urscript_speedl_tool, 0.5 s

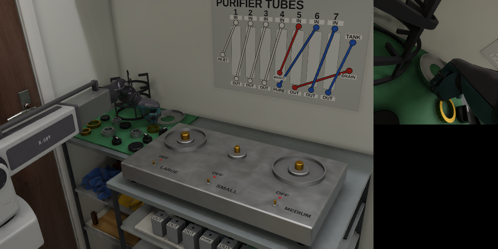R -189 680 1453, 11 99 7, 83 -13 54, 0, tips 14 43 121, 24 54 121, 6 54 123, -8 30 74, -17 31 65. Base. Camera 706, -3 44 90, 100 7 0

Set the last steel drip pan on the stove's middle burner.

speedl(in_tool([-0.012, 0.008, -0.056, 0.00, -0.01, 0.03]), a=5)
rq_move(255)
set_thumb([0.002, 0.002, -0.001])
set_index([-0.001, -0.002, -0.003])
set_middle([0.000, -0.003, -0.001])
set_ring([0.000, -0.003, -0.010])
set_little([-0.001, -0.001, -0.011])
set_base([0.000, 0.000, 0.000])
